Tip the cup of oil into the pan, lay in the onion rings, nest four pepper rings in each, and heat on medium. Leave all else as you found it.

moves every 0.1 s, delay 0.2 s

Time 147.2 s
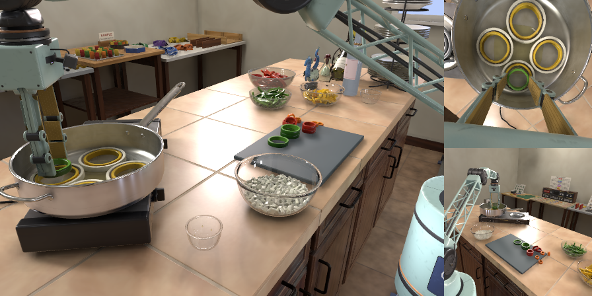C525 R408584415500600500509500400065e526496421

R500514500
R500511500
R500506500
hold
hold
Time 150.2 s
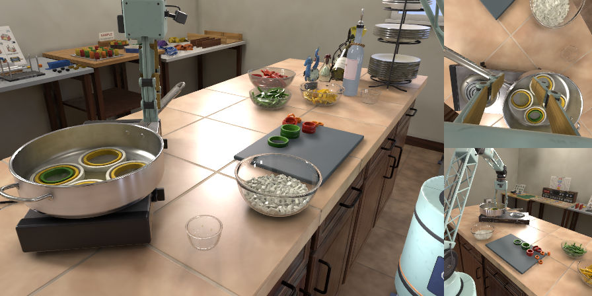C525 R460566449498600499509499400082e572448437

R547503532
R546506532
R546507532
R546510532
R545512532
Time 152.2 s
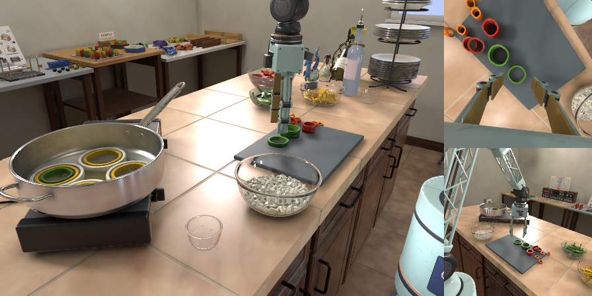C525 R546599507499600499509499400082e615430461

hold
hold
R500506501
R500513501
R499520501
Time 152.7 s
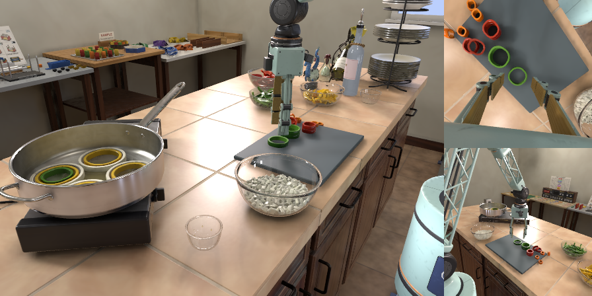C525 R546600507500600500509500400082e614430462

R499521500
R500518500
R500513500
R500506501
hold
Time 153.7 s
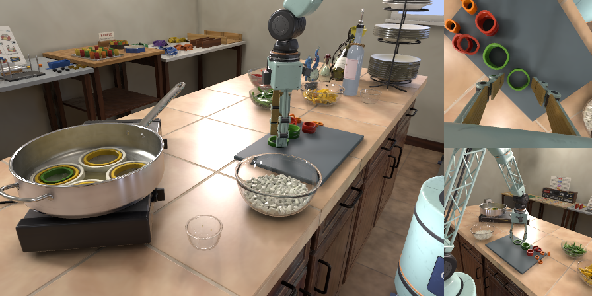C525 R546610508500600500509500400082e607434467

hold
hold
hold
R500499499
R498492498
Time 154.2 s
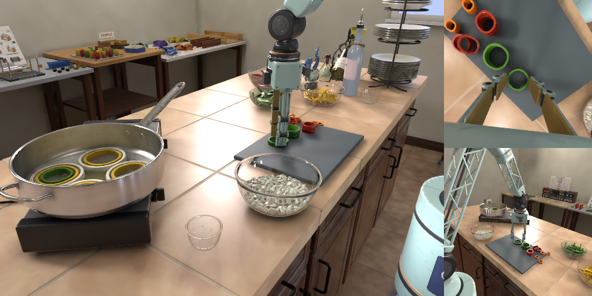C525 R546610508500600500509500400065e607434467

R495483495
R487474488
R477470479
R469471471
R464475466
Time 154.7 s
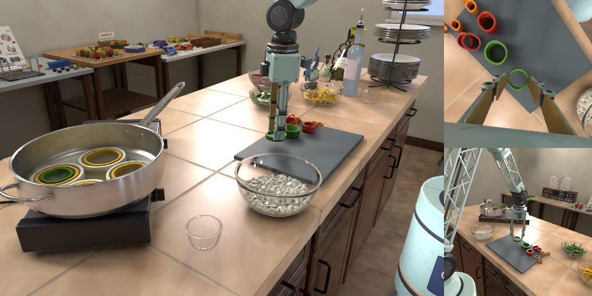C525 R542602505500600500509500400065e610432463

R461479464
R460479463
R460480463
R460481463
R460482463
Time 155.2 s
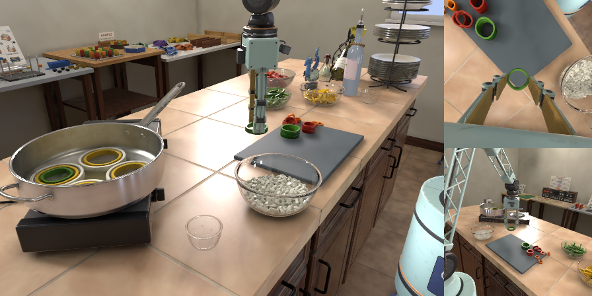C525 R523590487501600502509502400065e608431452

R460482463
R460481463
R460481463
R460481463
R460482463
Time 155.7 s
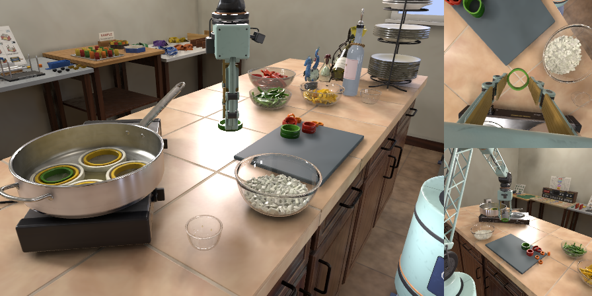C525 R503579468501600501509501400065e601433445

R460483464
R460482464
R460482463
R460483463
R459484463
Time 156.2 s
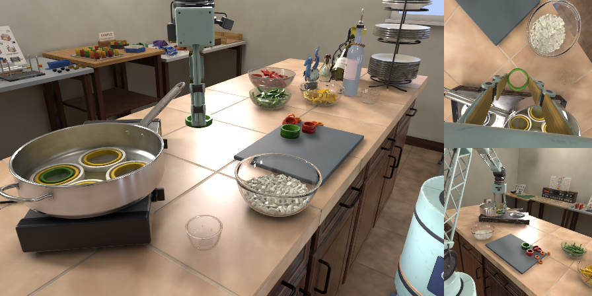C525 R481569448501600501509501400065e588438436

R458487463
R458492462
R458501462
R461515464
R466529469
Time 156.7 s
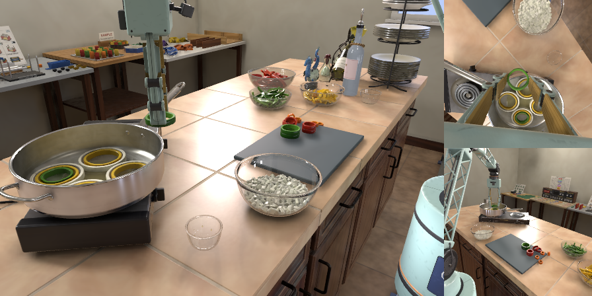C525 R460563429501600501509501400065e573447428

R475541478
R484546487
R493539494
R498528498
R500513500
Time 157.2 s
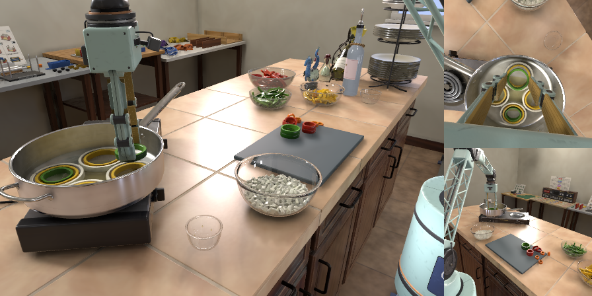C525 R449579419502600501509501400065e560456424

R500505501
hold
hold
R499506500
R499511499
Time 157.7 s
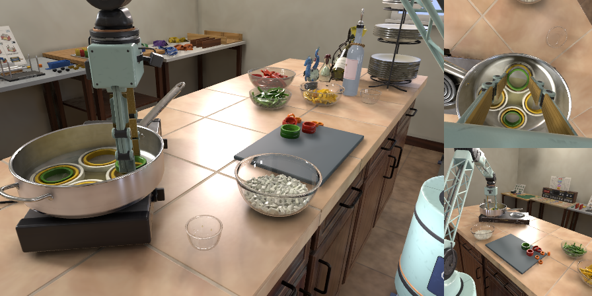C525 R449584418500600500509500400065e559457424

R500514499
R501511500
R500506500
hold
R500501500
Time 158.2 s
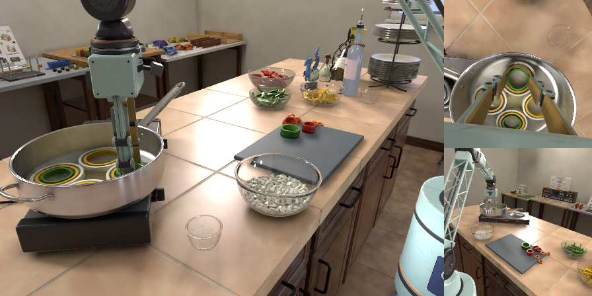C525 R449589418500600500509500400065e558459423

hold
hold
hold
hold
R500501500500500500517
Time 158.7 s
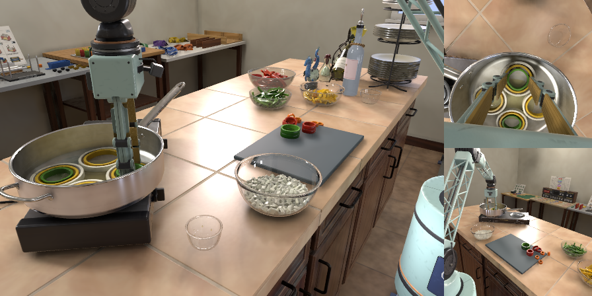C525 R449589418500600500509500400065e558459423

hold
hold
hold
R500498500
R500491500
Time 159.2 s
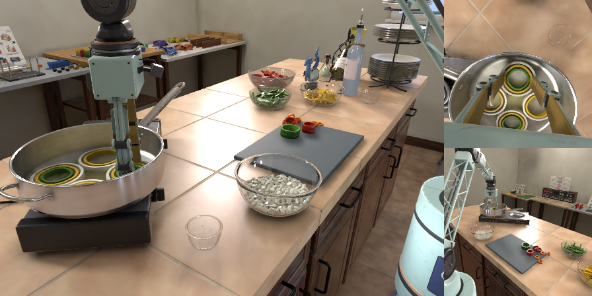C525 R449590418500600500509500400082e557459423

R501481501
R503467503500501500500
R506456506500503500500
R511450511500507500500
R518453518500511499500
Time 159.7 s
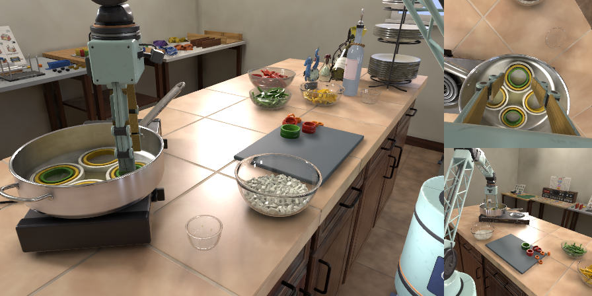C525 R450580419500600500508500400082e560457424

R526462526500515499500
R534473532500518499500
R538487537500519499500
R539497539500519499500
R540506539500519498500
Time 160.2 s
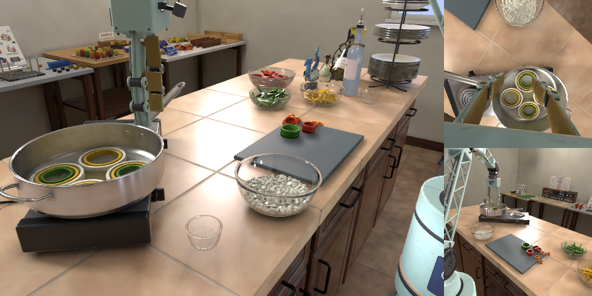C525 R462560431499600500483500401082e575446429

R540511538501520498500
R539514538501520498500
R539515538501519498500
R539514539501519499500
R539515538501519499500
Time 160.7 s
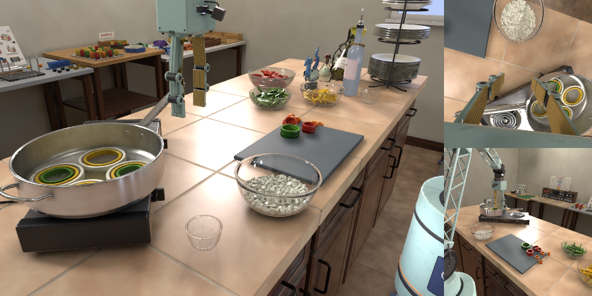C525 R484565453499600499448499415082e593436438

R539514538501519498500
R539515538501519498500
R538515538501520498500
R539514538502520499500
R539515538502519499500
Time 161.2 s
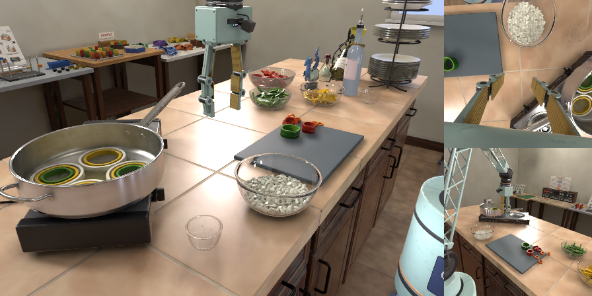C525 R504573472499600498422498438082e604431445

R539514537501519498500
R538514538501519498500
R538515539502519498500
R539515538502519499500
R539515538502519499500
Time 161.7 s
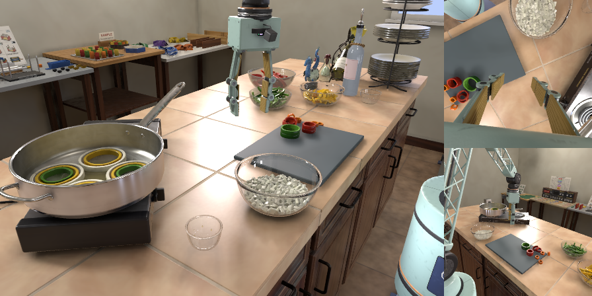C525 R524581491499600498405498468082e613429452

R539514538501519498500
R539513538502519498500
R540514539502516498500
R540513539502512498500
R538512538502508498500
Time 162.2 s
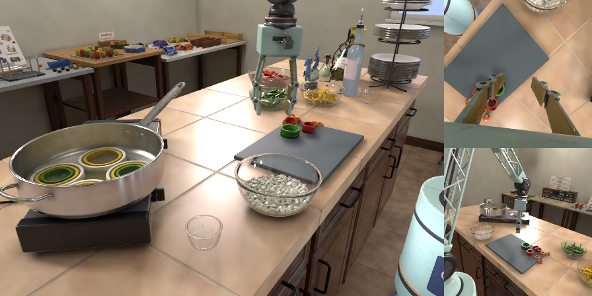C525 R542587509499600498400499499082e618428458

R534512534502504498500
R524514523
R512517512502500498500
R503511504
hold
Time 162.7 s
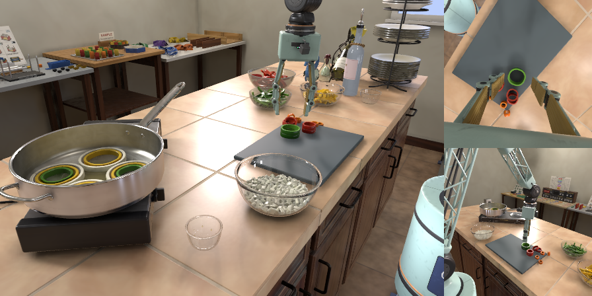C525 R558594525499600498400499509082e623429467

R500500500
hold
hold
hold
R499507500
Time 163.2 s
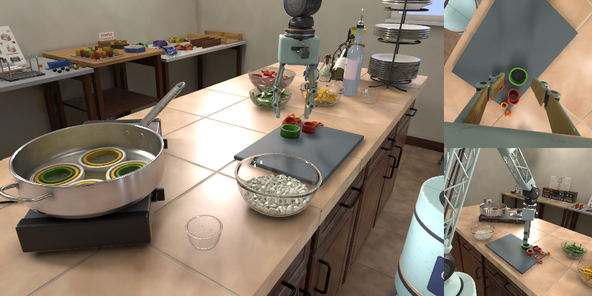C525 R559596525500600500400500509082e621430468

R500513501
R500520501
R500521501
R499519500500500501500
R500514500
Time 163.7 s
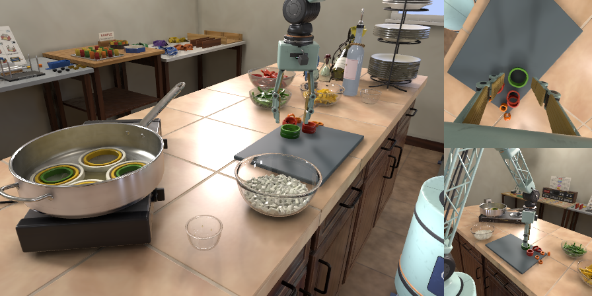C525 R559603526501600500400501509082e617432472

R501506500
hold
hold
hold
hold
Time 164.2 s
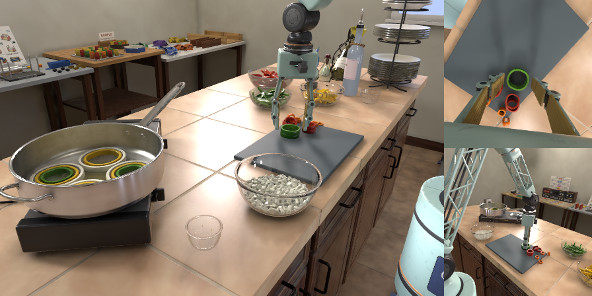C525 R559607526500600500400500509082e616433473

R500500500500500500479
hold
hold
hold
hold
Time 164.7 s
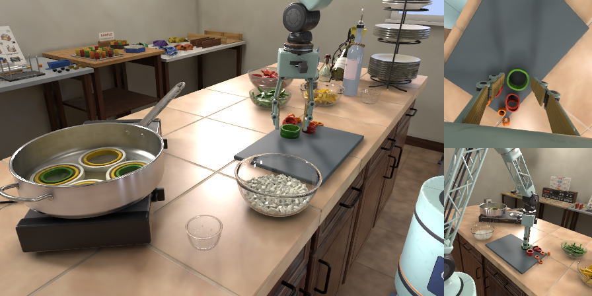C525 R559607526500600500400500509077e616433473

hold
R499496499
R497488497
R490478490
R480471480
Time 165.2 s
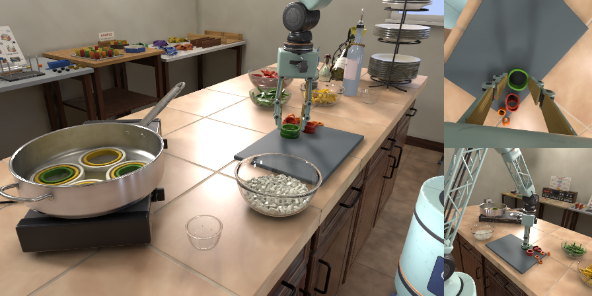C525 R558605525500600500400500509064e617432472

R471470471
R466472466
R463476464499499500500
R461478462498498501500
R461480461498498501500
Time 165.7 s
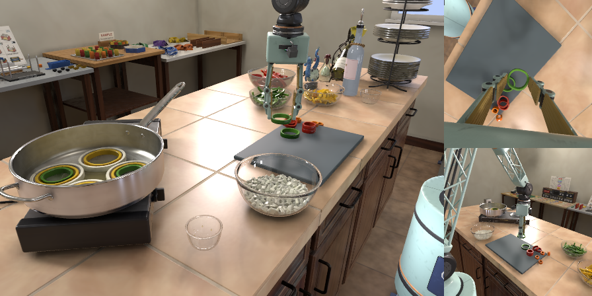C525 R546592513501600502400500509064e618429462

R461482460498498501500
R460483460498498501500
R460484460497498501500
R460485460497498501500
R459486460498498502500
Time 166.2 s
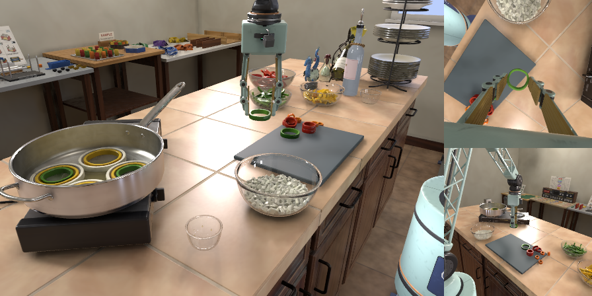C525 R524581491501600502400501505064e612429451

R459487460498498502500
R459488459498498501500
R459489459498498501500
R459489459498498501500
R459489459498497502500
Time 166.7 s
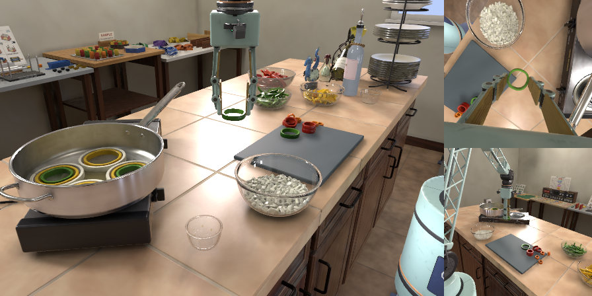C525 R506574472501600501400501502064e605431445

R458490459
R458491459498498501500
R459492460499498501500
R459491459499498501500
R459492458499498502500
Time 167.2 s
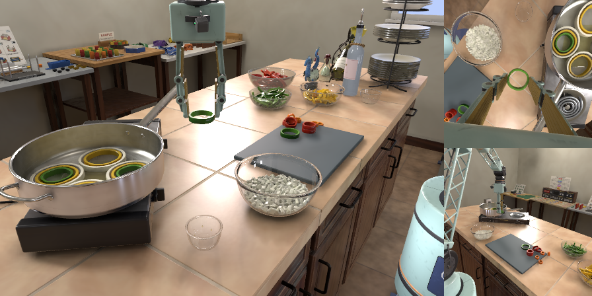C525 R483568450501600501400501498064e590437437

R458494459499498502500
R458496459498498501500
R458499459498498501500
R458502459
R458506459499498502500
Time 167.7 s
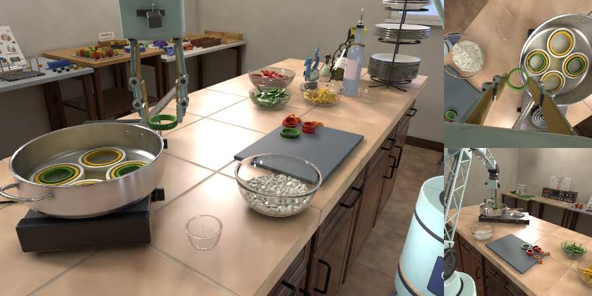C525 R462564429502600501400502495064e574446428

R458511459499498502500
R459519460499498502500
R461525462
R464530465499499502500
R467533468
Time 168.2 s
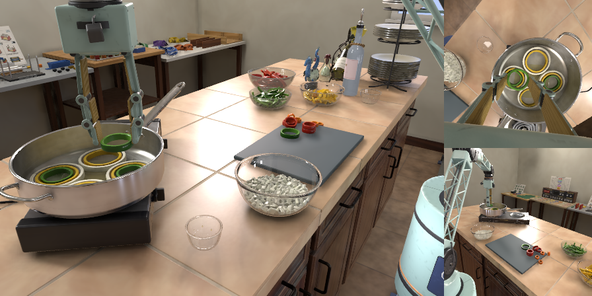C525 R442570408502600501400502492064e555461418

R473531474
R482526483
R491517491
hold
hold
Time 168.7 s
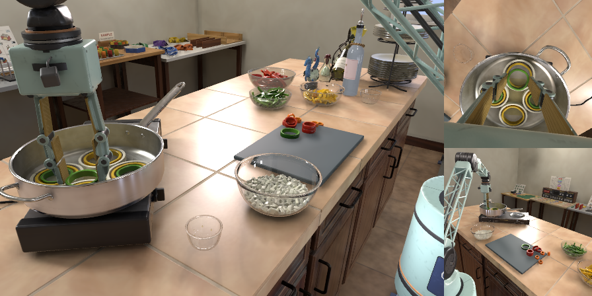C525 R430584397501600501400501491064e544474412

R500500501
hold
hold
R500506499
R501511499
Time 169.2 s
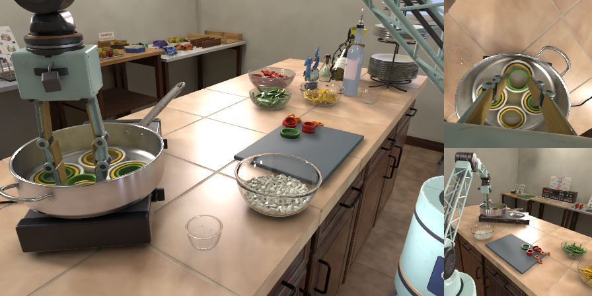C525 R430584397500600500400500492064e544473412

R501514499
R500511500
R500507500
hold
hold
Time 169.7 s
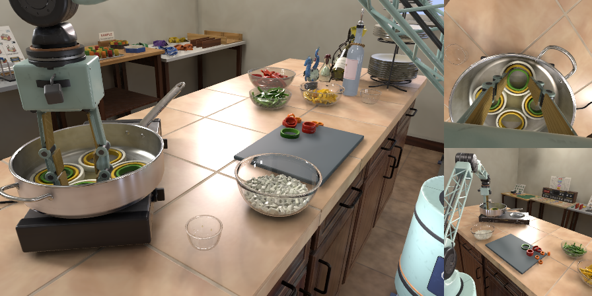C525 R430589396500600500400500492064e543474412

hold
hold
hold
R500501500500500500518
hold
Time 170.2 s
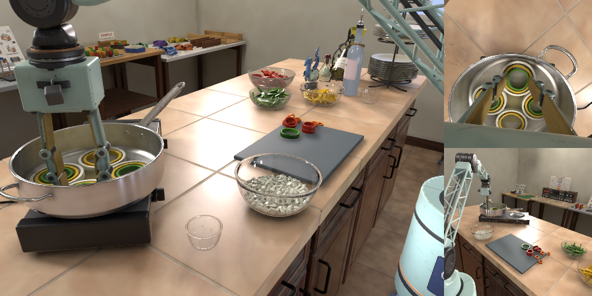C525 R430589396500600500400500492064e543474412

hold
hold
R500499500
R501493501
R503484504
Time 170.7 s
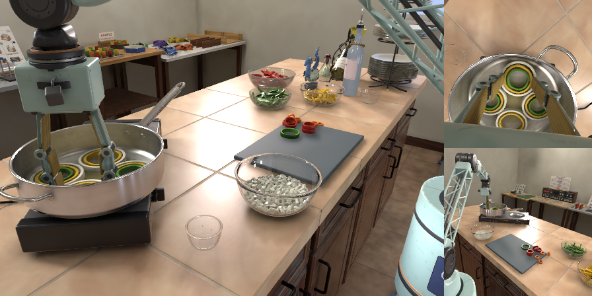C525 R430590396500600500400500492082e543474412

R509471510
R517462517
R524459524
R530462529500501500500
R535473535500502499500
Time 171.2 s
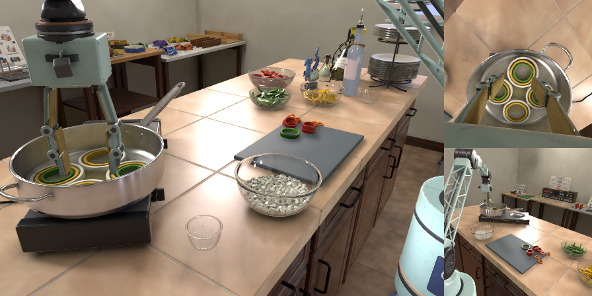C525 R435577401499600500400499492082e549468414

R539482539500503499500
R540491541500503498500
R542496541501503498500
R541500542501503498500
R541503542
